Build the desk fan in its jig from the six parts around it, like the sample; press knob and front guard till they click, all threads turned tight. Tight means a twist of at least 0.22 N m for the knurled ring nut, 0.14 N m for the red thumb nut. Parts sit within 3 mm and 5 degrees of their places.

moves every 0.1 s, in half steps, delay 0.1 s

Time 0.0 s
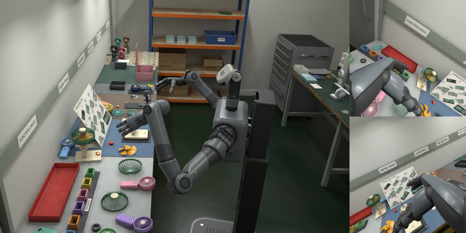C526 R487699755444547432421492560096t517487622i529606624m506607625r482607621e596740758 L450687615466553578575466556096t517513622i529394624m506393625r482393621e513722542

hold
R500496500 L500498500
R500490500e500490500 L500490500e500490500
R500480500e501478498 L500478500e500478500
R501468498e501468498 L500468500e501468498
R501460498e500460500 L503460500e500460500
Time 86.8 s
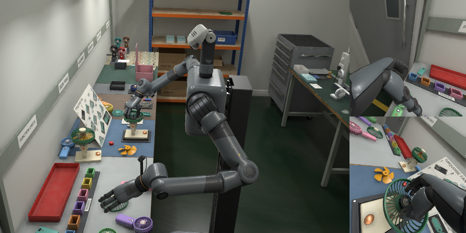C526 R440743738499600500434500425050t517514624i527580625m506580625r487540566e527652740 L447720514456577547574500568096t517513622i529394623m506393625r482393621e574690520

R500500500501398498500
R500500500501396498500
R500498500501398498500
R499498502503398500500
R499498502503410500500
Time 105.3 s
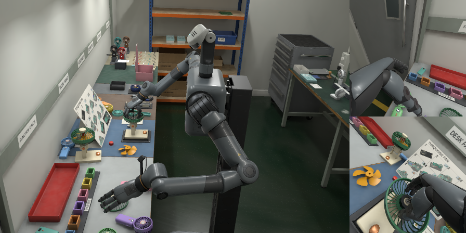C526 R440744738500600500405500469052t517512624i527580625m506581625r487540567e532645741 L447720514456577547574500568096t517513622i529394623m506393625r482393621e574690520

R499500502500398500500
R499500502500398500500
R500500500501398498500
R502500501501398498500
R500500500501398498500
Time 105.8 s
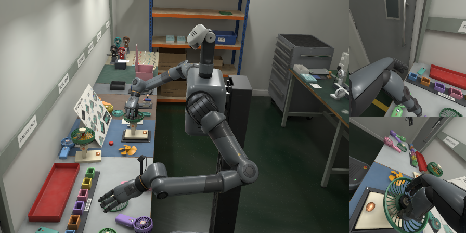C526 R440744738499600500472500404052t517512624i527580625m506581625r487540567e517659738 L447720514456577547574500568096t517513622i529394623m506393625r482393621e574690520

R500498500503398500500
R499498502503398500500
R499498502501420498500
R499498502502460497500
hold
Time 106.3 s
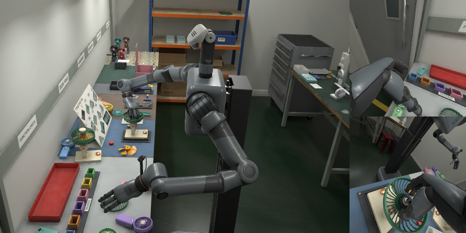C526 R440744738499600499557499418052t517512624i527580625m506581625r487540567e496663728 L447720514456577547573500568096t517513622i529394623m506393625r482393621e574690520

hold
hold
hold
Rt500502500i500497500m500497500
R498500499500502500500t500505500i500495500m500495500
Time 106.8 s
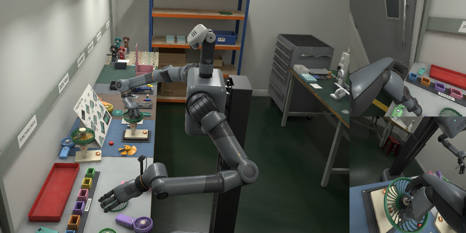C526 R440743739500600500561500421052t517512624i527580625m506581625r487540567e495663727 L447720514456577547574500568096t517513622i529394623m506393625r482393621e574690520

Rm500495500
R502500501500502500500t500505500i500495500m500495500
Rt500505500i500495500m500495500
R500500500500502500500i500495500m500495500
Rt500505500i500495500m500494500
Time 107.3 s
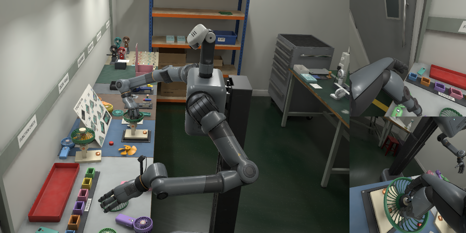C526 R440743739500600500560500420039t517518624i526573625m506574625r487540567e495663727 L447720514456577547574500568096t517513622i529394623m506393625r482393621e574690520

R500500500500502500500t500501500i500495500m500494500
R500500500t500503499i500499500m500498499
R500500500500510500500t501510498i500496499m500497498r500500498
R500502500500548500500t501517496i500494498m500495497r500500497
R498500499500588500500t502518496i499493498m500493497
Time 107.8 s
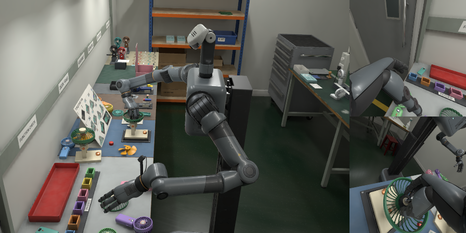C526 R440743739500600500558500419035t517519624i526570625m506570625r487540567e496663728 L447720514456577547574500568096t517513622i529394623m506393625r482393621e574690520

R501500498499608502500i499492498m500492498r500500497
R501500498499612502500r500500497
R500498497500612500500
R500500497500612500500r500500497
R500500497499612502500
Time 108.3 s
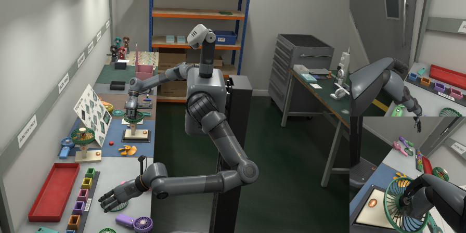C526 R440744738501600500467501406032t516521623i526570624m506570624r487540562e518659738 L447720514456577547574500568096t517513622i529394623m506393625r482393621e574690520

R498500499499610502500
R498500499500604500500r500501497
R498500499500598500500
R498500499502574501500
R498500499502542501500
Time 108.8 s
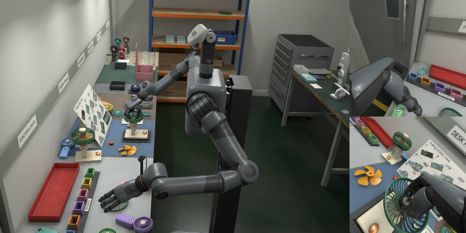C526 R440744738501600499403501475032t516521623i526570624m506570624r487541558e532644741 L447720514456577547574500568096t517513622i529394623m506393625r482393621e574690520

R498500499500522500500r500501499
R498500499500516500500
R498502499500516500500
R498502499500516500500
R498500499500516500500
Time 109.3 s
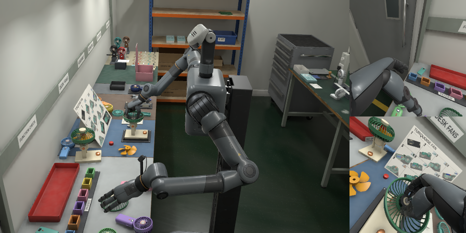C526 R440744738500600500400500502032t516521623i526570624m506570624r486542556e529637741 L447720514456577547574500568096t517513622i529394623m506393625r482393621e574690520

R498502499500516500500
R498500499500516500500
R500500500500518500500e475474493
R500500500501518498500
R500500500501516498500
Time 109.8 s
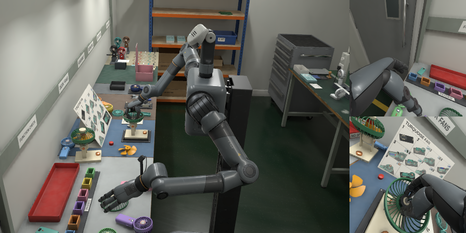C526 R440744738499600499402499518032t516521623i526570624m506570624r486542556e523630739 L447720514456577547574500568096t517513622i529394623m506393625r482393621e574690520

R500500500501516498500
R497500500500530500500
R496500502500556500500
R499500502500576500500e475506496
R499502502501594498500e471518498
